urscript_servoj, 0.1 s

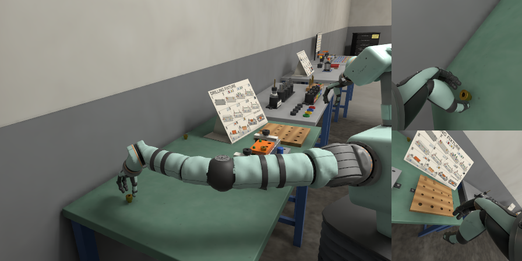R joints 99 100 -58 122 116 -98 89, 478 -318 227, 1 0 -100, 98 -18 1, 40, tips 13 13 104, 20 66 105, 5 66 105. L joints 64 81 -49 45 108 -60 14, 597 652 44, 1 0 -100, -94 -34 -1, 38, tips 12 -14 105, 20 -64 105, 5 -65 106. Torso joints 174. Base. Camera -285 902 589, 80 -49 -34, -53 -84 -4
servoj([1.7208, 1.7513, -1.0172, 2.1356, 2.0180, -1.7162, 1.5526]) # right
rq_move(127) # right
set_thumb([0.013, 0.013, 0.104]) # right
set_index([0.020, 0.066, 0.105]) # right
set_middle([0.005, 0.066, 0.105]) # right
servoj([1.1171, 1.4184, -0.8637, 0.7916, 1.8887, -1.0504, 0.2525]) # left
rq_move(136) # left
set_thumb([0.012, -0.014, 0.105]) # left
set_index([0.020, -0.064, 0.105]) # left
set_middle([0.005, -0.065, 0.106]) # left
set_torso([0.174])
set_base([0.000, 0.000, 0.0000])

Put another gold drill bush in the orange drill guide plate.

servoj([1.0982, 1.4058, -0.8602, 0.7842, 1.8865, -1.0277, 0.2390]) # left
rq_move(135) # left
set_thumb([0.013, -0.014, 0.105]) # left
set_index([0.020, -0.064, 0.106]) # left
